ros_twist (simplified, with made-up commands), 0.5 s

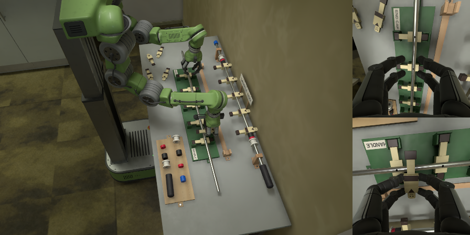R 453 -380 83, -1 2 -100, 7 100 2, 24, tips 19 -20 145, 18 20 145, -18 20 145, -18 -20 145. L 426 -6 135, -11 0 -99, 99 0 -11, 25, tips 19 21 147, 18 -21 146, -18 -20 146, -18 21 146. Base. Camera 179 -1058 1231, 9 56 -82, 99 -17 -1

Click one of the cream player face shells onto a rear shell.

right_twist: {linear: {x: -0.046, y: -0.056, z: -0.007}, angular: {x: -0.03, y: -0.03, z: 0.11}}
right_gripper: {position: 0.009}
right_thumb: {thumb_x: 0.000, thumb_y: 0.000, thumb_z: 0.000}
right_index: {index_x: 0.000, index_y: 0.000, index_z: 0.000}
right_middle: {middle_x: 0.000, middle_y: 0.000, middle_z: 0.000}
right_ring: {ring_x: 0.000, ring_y: 0.000, ring_z: 0.000}
left_twist: {linear: {x: 0.000, y: 0.000, z: 0.000}, angular: {x: 0.00, y: 0.00, z: 0.00}}
left_gripper: {position: 0.026}
left_thumb: {thumb_x: 0.000, thumb_y: 0.000, thumb_z: 0.000}
left_index: {index_x: 0.000, index_y: 0.000, index_z: 0.000}
left_middle: {middle_x: 0.000, middle_y: 0.000, middle_z: 0.000}
left_ring: {ring_x: 0.000, ring_y: 0.000, ring_z: 0.000}
cmd_vel: {linear: {x: 0.000, y: 0.000}, angular: {z: 0.000}}
